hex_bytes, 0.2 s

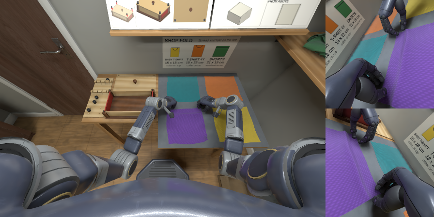R 265 708 404, -5 100 5, -70 -7 71, 14, tips 15 32 125, 21 60 125, 4 61 125, -12 61 121, -28 63 109. L 57 708 402, 5 100 5, -71 7 -70, 13, tips 15 -32 124, 21 -61 125, 4 -60 125, -13 -61 122, -28 -63 109. Base. Head 0 60. Camera 724, 0 87 50, 100 0 0

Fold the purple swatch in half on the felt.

7FD8077698008008009EA8067687F47FF8977F980088E8008008868007F98998008007F574D8008008009E78068C07F68007588028007767FF8007678007FF76E800800800800800800
